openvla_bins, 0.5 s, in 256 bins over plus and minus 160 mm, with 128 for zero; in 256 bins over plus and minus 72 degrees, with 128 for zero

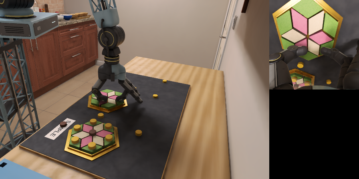R -100 47 862, -5 89 45, 99 -2 16, 34, tips 0 -30 158, 30 120 160, 0 27 161, -30 121 160. Camera 478, 5 -89 -46

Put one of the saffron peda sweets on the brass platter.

115 133 86 128 134 131 47 128 131 128 128 131 126 128 126 128 128 132 125
